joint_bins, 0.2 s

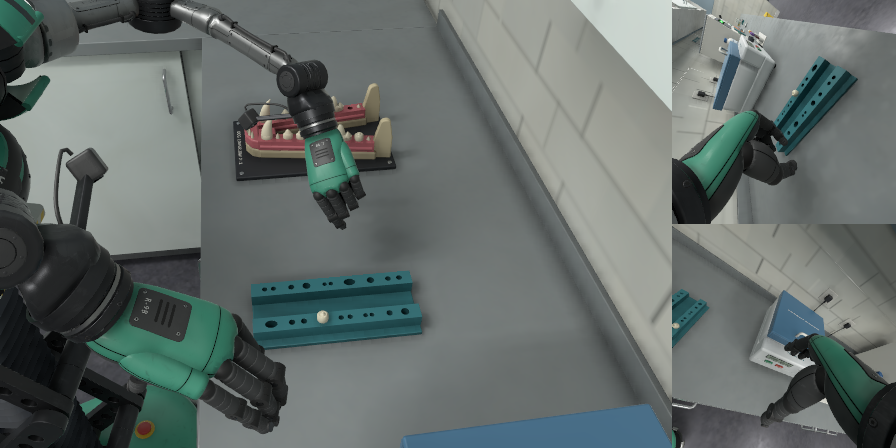R joints 69 70 -32 123 -105 98 -138, 426 -278 323, 0 0 -100, 100 0 0, 96, tips 15 -12 123, 21 106 124, 4 106 125, -13 107 122, -28 104 102. L joints 80 58 -84 98 99 -47 -57, 535 167 104, 35 4 -94, -12 99 0, 14, tips 15 -26 124, 15 -68 125, 7 -43 74, -10 -40 66, -21 -39 59. Torso joints 330. Camera 537 -549 800, -1 70 -71, 100 4 3

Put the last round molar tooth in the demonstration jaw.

128 128 128 128 128 128 128 255 128 128 128 128 128 128 128 128 128 128 128 128 128 128 128 136 111 115 134 107 138 163 40 128 128 128 128 128 128 128 128 128 128 128 128 128 128 128 128
